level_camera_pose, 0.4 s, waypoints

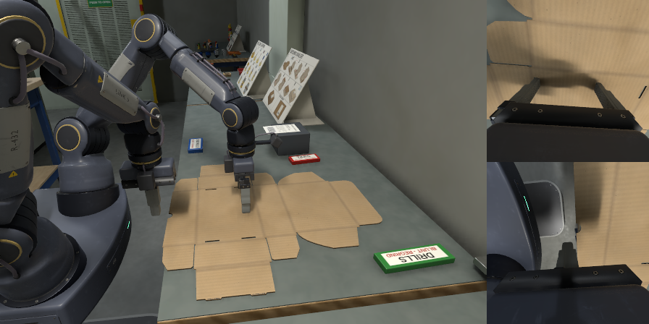R -218 420 629, 0 100 0, 99 0 11, 0. L -14 448 726, 0 100 0, 10 0 -100, 110. Base. Camera 462, -1 43 90, 100 3 0
R445605407500600500599500511000 L496612431500600500510500400110 B500500500

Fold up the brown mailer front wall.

R446609408 L496616432500600500510500400110
